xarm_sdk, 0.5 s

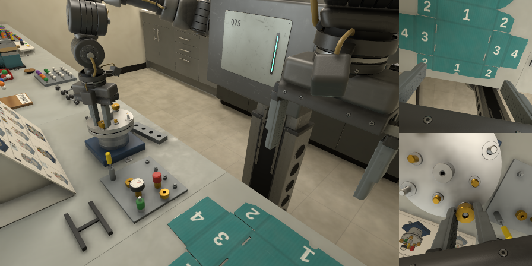R 490 -236 138, 0 0 -100, -59 81 0, 24. L 423 346 324, 0 0 -100, 0 -100 0, 110. Base. Camera 697 438 517, -56 -63 -53, -76 65 3
right.set_servo_cartesian([490.0, -236.2, 138.3, -179.8, 0.0, -143.7])
right.set_gripper_position(189)
left.set_servo_cartesian([423.4, 345.8, 323.6, 180.0, 0.0, 0.0])
left.set_gripper_position(850)
base.move(0.0, 0.0, 0.0)

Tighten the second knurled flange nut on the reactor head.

right.set_servo_cartesian([490.5, -236.6, 137.8, -180.1, 0.1, -162.1])
right.set_gripper_position(305)
left.set_servo_cartesian([423.9, 345.5, 323.4, 180.0, 0.0, 0.0])
